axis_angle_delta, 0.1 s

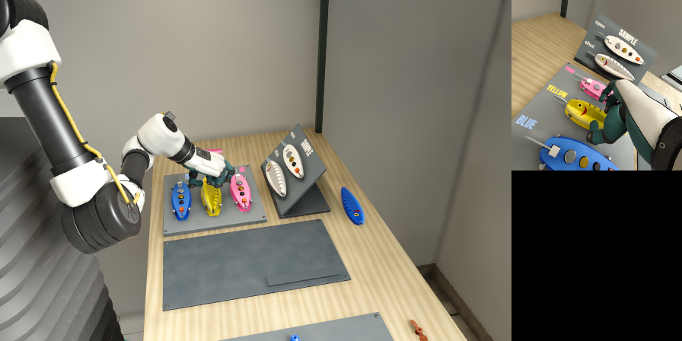R 280 -412 37, 17 4 -98, 25 -97 0, 27, tips 15 18 106, 16 76 108, 6 44 65, -10 42 59, -22 41 53. Base. Camera -608 -618 646, 84 9 -53, 8 -100 -4

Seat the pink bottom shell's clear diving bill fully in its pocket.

position: 1.5 -3.7 2.5; rotation: -0.12 -0.16 -0.98 2.5; gripper: 2.7; thumb: 0.2 0.0 0.0; index: 0.0 0.0 0.0; middle: 0.0 0.0 0.6; ring: 0.0 -0.1 0.5; little: 0.0 -0.1 0.2
base: 0.0 0.0 0.0
